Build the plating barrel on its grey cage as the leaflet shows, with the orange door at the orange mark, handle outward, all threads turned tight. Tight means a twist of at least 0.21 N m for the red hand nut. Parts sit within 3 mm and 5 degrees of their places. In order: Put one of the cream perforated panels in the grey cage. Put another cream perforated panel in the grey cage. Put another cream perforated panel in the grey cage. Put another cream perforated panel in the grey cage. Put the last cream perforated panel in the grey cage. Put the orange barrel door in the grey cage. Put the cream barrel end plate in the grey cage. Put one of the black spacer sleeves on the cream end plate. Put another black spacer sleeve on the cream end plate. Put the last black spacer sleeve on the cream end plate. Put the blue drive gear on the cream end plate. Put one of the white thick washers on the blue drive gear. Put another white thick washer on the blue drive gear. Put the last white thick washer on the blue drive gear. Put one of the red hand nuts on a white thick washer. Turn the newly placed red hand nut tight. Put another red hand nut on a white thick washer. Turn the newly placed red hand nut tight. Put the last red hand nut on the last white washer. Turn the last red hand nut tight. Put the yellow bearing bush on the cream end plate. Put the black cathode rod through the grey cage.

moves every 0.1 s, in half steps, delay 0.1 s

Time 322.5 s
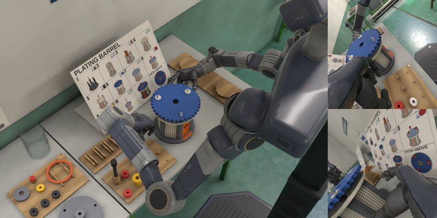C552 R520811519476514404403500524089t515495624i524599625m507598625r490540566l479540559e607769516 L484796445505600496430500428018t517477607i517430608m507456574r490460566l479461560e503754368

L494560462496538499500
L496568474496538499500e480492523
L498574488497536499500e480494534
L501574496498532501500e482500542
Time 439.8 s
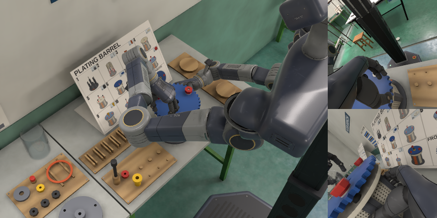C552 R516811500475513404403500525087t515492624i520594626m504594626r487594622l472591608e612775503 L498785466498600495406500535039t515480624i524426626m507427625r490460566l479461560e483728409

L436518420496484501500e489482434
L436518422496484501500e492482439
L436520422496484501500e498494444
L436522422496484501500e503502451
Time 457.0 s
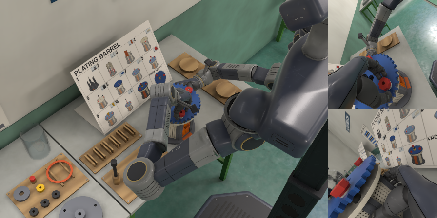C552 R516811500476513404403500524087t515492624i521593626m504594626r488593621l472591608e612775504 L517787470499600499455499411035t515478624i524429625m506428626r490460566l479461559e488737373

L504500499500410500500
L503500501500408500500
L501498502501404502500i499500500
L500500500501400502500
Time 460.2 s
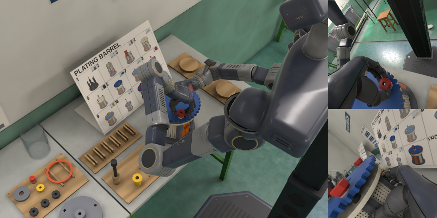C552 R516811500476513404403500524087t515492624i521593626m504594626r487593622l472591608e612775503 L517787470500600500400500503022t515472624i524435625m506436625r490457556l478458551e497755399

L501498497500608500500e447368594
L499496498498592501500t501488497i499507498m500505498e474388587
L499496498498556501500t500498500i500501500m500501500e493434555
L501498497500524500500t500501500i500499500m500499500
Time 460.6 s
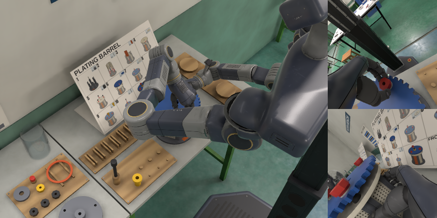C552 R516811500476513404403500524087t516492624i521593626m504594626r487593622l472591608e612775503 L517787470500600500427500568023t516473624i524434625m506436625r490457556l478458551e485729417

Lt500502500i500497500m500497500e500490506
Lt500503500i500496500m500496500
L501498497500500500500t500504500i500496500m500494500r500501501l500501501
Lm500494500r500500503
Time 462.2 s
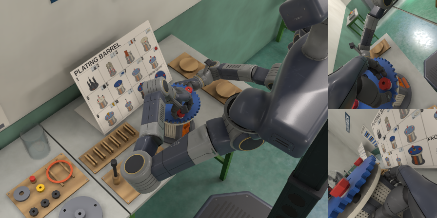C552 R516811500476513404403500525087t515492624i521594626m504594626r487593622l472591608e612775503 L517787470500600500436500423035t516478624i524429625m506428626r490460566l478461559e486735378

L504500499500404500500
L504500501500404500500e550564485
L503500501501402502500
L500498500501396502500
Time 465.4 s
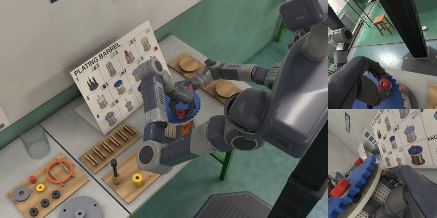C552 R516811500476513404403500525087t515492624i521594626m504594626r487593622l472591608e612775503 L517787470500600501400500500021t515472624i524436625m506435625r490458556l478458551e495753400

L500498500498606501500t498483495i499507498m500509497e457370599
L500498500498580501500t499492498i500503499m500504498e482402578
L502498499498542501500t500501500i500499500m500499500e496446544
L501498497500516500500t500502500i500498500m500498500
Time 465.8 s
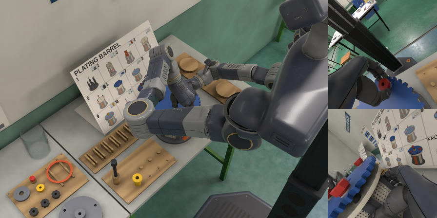C552 R516811500476513404403500524087t515492624i521594626m504594626r487593622l472591608e612775504 L517787470500600500428500569022t516472624i524436625m506434625r490457556l478458551e485728417

Lt500503500i500497500m500497500
Lt499504500i500497500m500496500
Lt499504500i500495500m500496500r500501502l500501502
Rt499529502i499482500m501493499r501495500 Lr500502506l500501503
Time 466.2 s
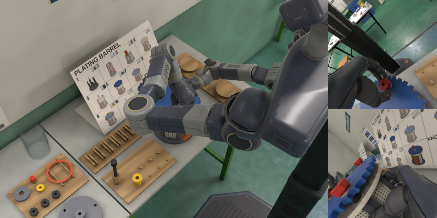C552 R516811500476513404403500524087t515492624i521594626m504594626r487593622l472591608e612775504 L517787470501600500431500572030t516476624i524432625m506430625r490457556l478458551e485726419

L501500497501468502500r500501504l501503504
L501500497501422502500m501500500r500501506l501501505e487520437
L501500496500398500500r500501505e487526410
L503498495500392500500l500500503e492526399
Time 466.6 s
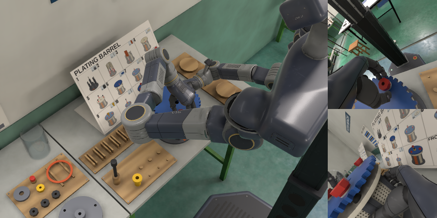C552 R516811500476513404403500524086t515492624i520593625m504594626r487593621l472591608e612775504 L517787470499600500409499542035t515478624i524429625m506428626r490459562l479461556e484728413

L503498497500390500500
L504498499502390499500r500500501l500500502e510528391
L504498499502390499500
L504500499500392500500e522516406
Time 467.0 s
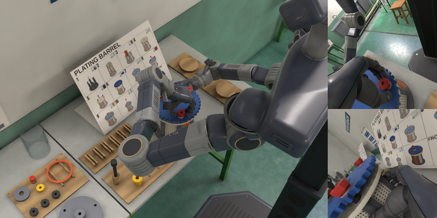C552 R516811500476513404403500524086t515492624i520593625m504593626r488593621l472591608e612775504 L517787470499600500408499461035t515478624i524429625m507428626r490460565l478461559e484734390

L504500499500396500500
L504500499500400500500e541542438
L504498501502404499500
Rt500530503m500494500 L504498501502406499500e551564477
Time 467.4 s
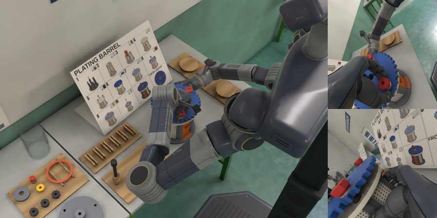C552 R516811500476513404403500524086t514492624i520593625m504593626r488593621l472591608e612775504 L517787470500600499462499408035t515478624i524429625m507429626r490460566l478461560e490740372

L503500501500404500500
L500500500498398501500
L500498500499392503500
L501500502499390503500
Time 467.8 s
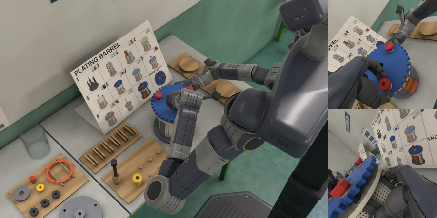C552 R516811500476513404403500524087t514492624i520593625m504594626r488593621l472591608e612775504 L517787470501600500534500406035t515478624i524429625m507429626r490460566l478461560e502755371

L500500500498390501500
L501502497498396501500e558550605
L504504494496404501500t500498500i500502500m500503499
L506502498496432501500t500491500i500504500m500506499e544520574
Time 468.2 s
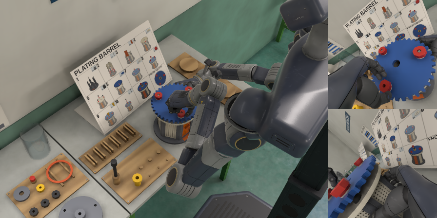C552 R516811500476513404403500524087t515492624i520593625m504594626r488593621l472591608e612775504 L517787471501600502591500459035t515478624i524429625m507429626r490460566l478461560e517771390

L505502496496464501500t500497501i500504500m500505500e557522538
L502504493496490501500t500502500i500504500m500504500e547518508
L502504493498508501500t500504500i500504500m500504500
L501502496500534500500t500496499i500501500m500501500e542516467
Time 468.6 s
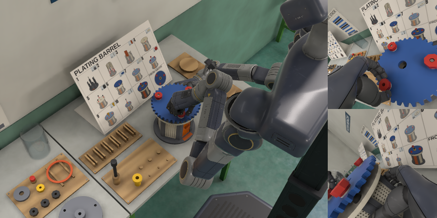C552 R516811500476513404403500524087t515492624i520593625m504594626r487593621l472591608e612775504 L517787470500600500598500481028t515477625i524434625m507434625r490460566l478461560e527775400

Rt501529503 L501502497499560498500t501483497i499505499m499505498r500500498l501500498e575522446
L503500497500570500500t502472492i499509497m499510496r500500497
L503500497501564502500t502470489i498513495m499513494l501500497
L502498499501552502500t502473490i498514495r500500497
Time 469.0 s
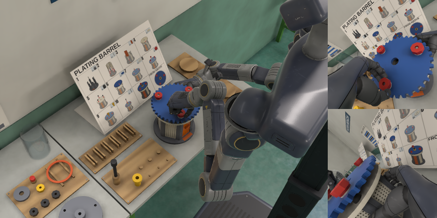C552 R516811500476513404403500524087t515492624i520593625m504594626r488593621l472591608e612775504 L517787470501600500585499447023t516473624i524435625m506436625r490460564l479461558e542779390

L501496502501546502500i498516495m500513495r500500497l501500498
L500496500501546502500t501474491i498515495l500500498
L501498497500550500500t501475491m500512495r500500497l500500498
L504498499502574499500t501476492i498512496m500510496l500500498
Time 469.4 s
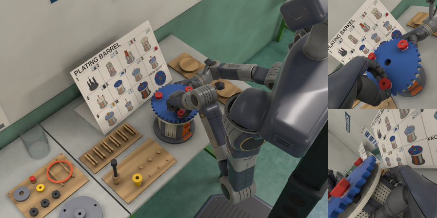C552 R516811500476513404403500524087t515492624i520593625m504594626r488593621l472591608e612775504 L517787470500600499556499417021t516472624i524435625m506437625r490460561l479460555e560780391

L501498497502596499500t501479493i499511497m500509496r500499497l500499498e401500476
L501498497500606500500t501480494l500499498
L501500496500608500500t500481494i499510497m500508497r500499498l500499498
L501498496500608500500t500482495
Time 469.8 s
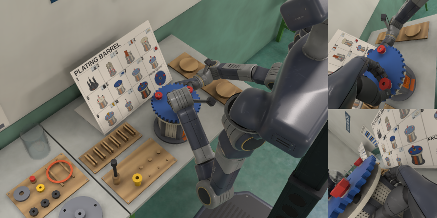C552 R516811500476513404403500524087t515492624i520593625m504593626r488593621l472591608e612775504 L517787470500600499488499401022t515472624i524435625m506436625r490459558l479460553e541779387

L503498495500608500500t500483495i498509497r500499499l500499499
L503498497499608498500l500499499e371432524
L501498497499608498500r499499499
L501498496500608500500r499499499
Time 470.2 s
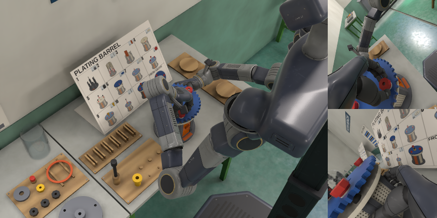C552 R516811500476513404403500524087t515492624i520593625m504593626r488593621l472591608e612775504 L517787470500600500420500440022t515472624i523435625m506436625r490458557l478458551e512767387

L501498497500608500500t501482494i499510497e419424573
L502498499500608500500t501481494e413396575
L501498497500608500500m499509496r500499500e422376583
L501498497499608498500t501480494i498511497e444370592
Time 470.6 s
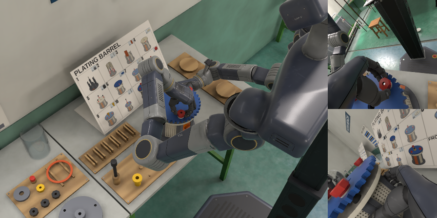C552 R516811500476513404403500524087t515492624i520593625m504593626r488593621l472591608e612775503 L517788470500600500402499518022t515472624i524435625m506436625r490457556l478458551e493750402

L499498498499598498500t501486496i499508498m500507497e470386588
L499496498500562500500t500496499i500502499m501502499r500501500e490430560
L501496497500528500500t500501500i500499500m501499500
L501498497500510500500t500502500i500498500m500498500
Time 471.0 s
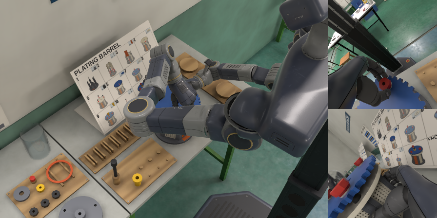C552 R516811500476513404403500524086t515492624i520593625m504593626r488593621l472591608e612775503 L517787470500600500428500570024t515473624i524434625m506435625r490457556l478458551e485727418

Lt500503500i500497500m500497500
Lt500504500i500496500m500495500
Lm500494500r500502503l500501501
L501500497500492500500t500502500m500496500r500501506l501502505
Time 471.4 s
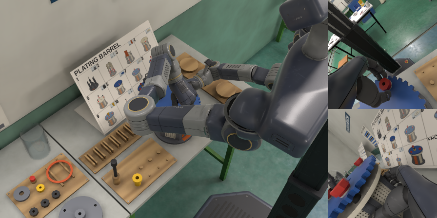C552 R516811500476513404403500524086t515492624i520593625m504593626r488593621l472591608e612776503 L517787470500600500430500571030t515476624i524431625m506432625r490458556l478458551e485727419

L501500497500454500500i500499500r500501505l500501504
L501500497500414500500l500500504e488526426
L501500497500394500500r500500502l500501504
L501498497501390502500r500500502l501501504e496530394
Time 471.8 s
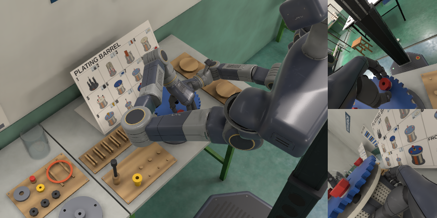C552 R516811500476513404403500524086t515492624i520593625m504593626r488593621l472591608e612775503 L517788470500600500410500544035t515478624i524429625m506428625r490459561l478460555e484730411

L501498497502392499500r500500502e504526391
L501498497502392499500r500500502
L501500497500392500500r500500502e521524398
L504500499500392500500r500500502
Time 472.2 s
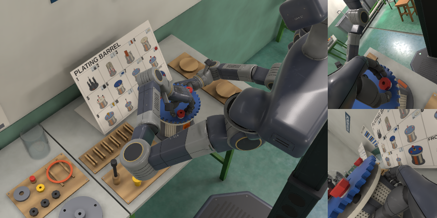C552 R516811500476513404403500524087t515492624i520593625m504593626r488593621l472591608e612775503 L517787470500600500411500455035t515478624i524429625m506428625r490459564l479461559e485736388

L504500499500396500500e542540423
L504498499500400500500e551556443
L504498499500400500500
L504500499500400500500
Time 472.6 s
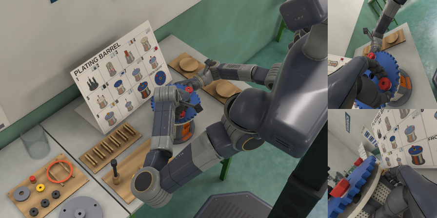C552 R516811500476513404403500524086t515492624i520593625m504593626r488593621l472591608e612775504 L517788470500600499468499405035t515478624i524429625m506428625r490460566l479461559e493744371

L503500501501398502500e565578512
L501498502499394503500
L500498500498392501500
Ri501482501r499495501 L502500499498390501500
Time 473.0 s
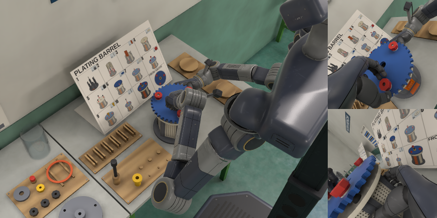C552 R516811500476513404403500524086t515492624i520593625m504593626r488593621l472591608e612775504 L517787470501600501544500410035t515478624i524429625m506428625r490460566l479461559e507760373

L501502497499396503500
L503504497496406501500e545534597
L505504496496418501500i500505500m500505500
L505502496496446501500e522510560
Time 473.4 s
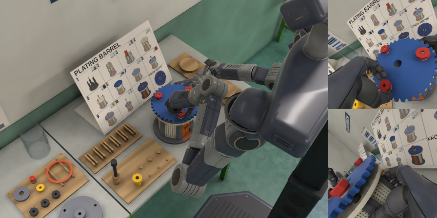C552 R516811500476513404403500524087t515492624i521593626m504594626r487593622l472591608e612775504 L517787470501600502590500457035t515478624i524429625m506428625r490460566l479461559e521773392

L503502497498476501500i500505500m500505500e526510527
L503502495498498501500i500505500m500505500
L503502495498514501500i500502500m500502500e515506487
L501502497498540501500t501492499i499503499m500503499r500500499
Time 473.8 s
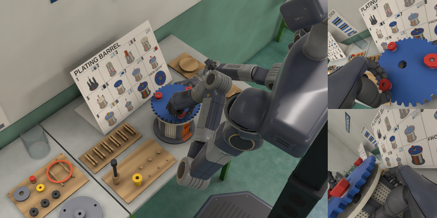C552 R516811500476513404403500524087t515492624i521593626m504594626r487593622l472591608e612775503 L517787470500600500598500479029t515478624i524435626m506434625r490460566l479461559e525775399

L503502497500562500500t501482496i499507498m499507497r500500497l500500498
Rr501496500 L503498497500572500500t502473492i498512496m499511495l501500497e522504434
L502496499500578500500t501474491i498513496m499512495r500500497e478486434
L499498498500584500500t501474491i498516495m500514494r500500497l501499497
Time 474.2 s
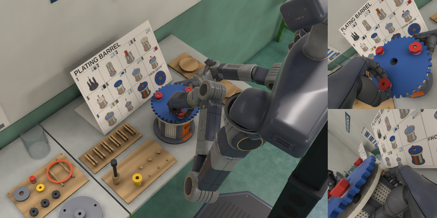C552 R516811500476513404403500524087t515492624i521593626m504594626r487593622l472591608e612775504 L517788470500600499578500438022t516473624i523436625m506436625r490460563l479461557e531776388

L501498497502592499500
L501498497502600499500m500513495r500500497l500500498
L503500495499606498500t501475491i498513495r500500497l500500498
L501500496499608498500t500477493i498512496m499512496l500500498
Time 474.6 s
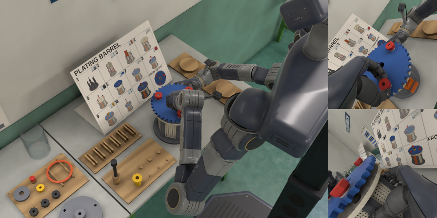C552 R516811500476513404403500524087t515492624i521593626m504594626r487593622l472591608e612775504 L517788470500600500528500404021t516473624i524437625m506436624r490460560l479460555e517768374

L501500496500608500500t500480494i498511496m499511496r500499497l500499498
L499498496500606500500t500481494l500499498
L499498498499606498500t500483495i498510497m500510496
L499498498499608498500t500484495r499499499l500499499
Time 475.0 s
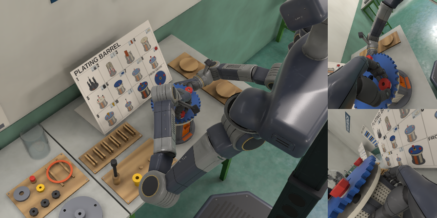C552 R516811500476513404403500524087t515492624i521593626m504594626r487593622l472591608e612775504 L517788470499600499442499419022t516472624i524436625m505436625r490459557l478459552e498752373

L499498498499610498500
L500498500500610500500t499484495r500498499
L500498500500608500500t499483495e470456607
L500498500500608500500t500481494i498512496m500511496
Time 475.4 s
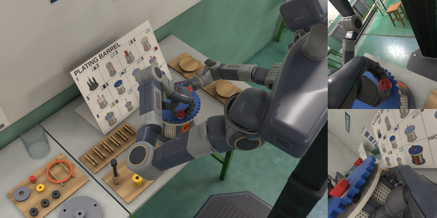C552 R516811500476513404403500524087t515492624i521593626m504594626r488593622l472591608e612775503 L517788469500600500403500477022t516473624i524436625m506436625r490458556l478458551e488743391

L500498500498608501500t500480494e492454608
L503498501498608501500t500481494e494432608
L503498501498584501500t500491498i499505499m500505498e494426584
L501496502500546500500t500500499i500499500m499500500
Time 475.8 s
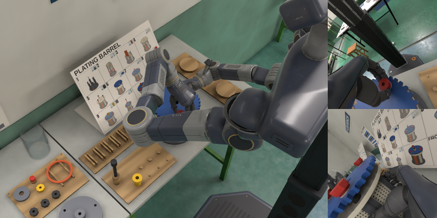C552 R516811500476513404403500525087t515492624i521593626m504594626r487593622l472591608e612775503 L517788470500600500421500561022t515473624i523437625m506436625r490457556l478458551e485732413

L500496500500518500500t500501500i500498500m500498500e500480519
L501498497t500503500i500497500m500497500
Lt500503500i500497500m500496500
Lt500504500i500497500
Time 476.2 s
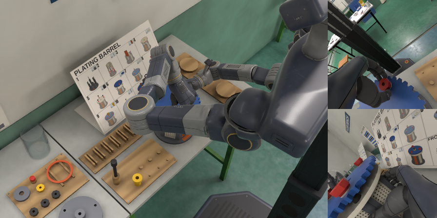C552 R516811500476513404403500524087t515492624i521593626m504594626r487593622l472591608e612776503 L517788470500600500430501571027t516475624i523434625m506433625r490457556l478458551e485726419

Lt500502500i500496500m500497500r500502502l500501502
L504500499501472502500r500501504l501502503
L504500499501428502500t499500501m501498500r500503505l501502505e489520441
L501498497500400500500r500501506l500501503
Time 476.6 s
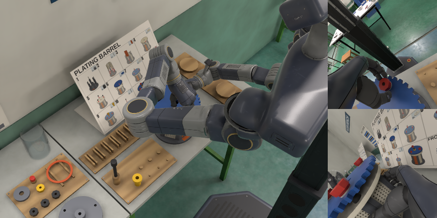C552 R516811500476513404403500524086t515492624i521593626m504594626r487593622l472591608e612776503 L517788470500600500419500559034t516478624i523429625m506429625r490458559l478460553e484727417

L501498496502392499500e492530395
L501498497502390499500r500500504l500500502
L502498499500390500500e508526392
L502498499500392500500r500500502
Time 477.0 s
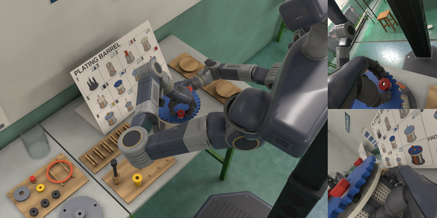C552 R516811500476513404403500525087t515492624i521593626m504594626r487593622l472591608e612775503 L517788470500600500402500482035t515478625i523429625m507428625r490460564l478461557e483733396

L504500499502392499500l500500502e522516402
L504500499502396499500e529522417
L503498497500402500500e542542436
L504498499500404500500l501500501
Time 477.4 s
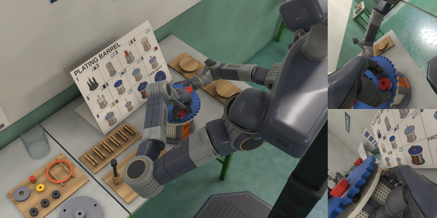C552 R516811500476513404403500525087t515492624i521593626m504594626r487593622l472591608e612775503 L517788470500600500444500417035t515478625i523429625m507428625r490460566l478461559e488737375

Rt502529503i499482501r500495501 L504498501500404500500e547558476
L504500501500406500500
L502500499499400503500
L500500500499394503500
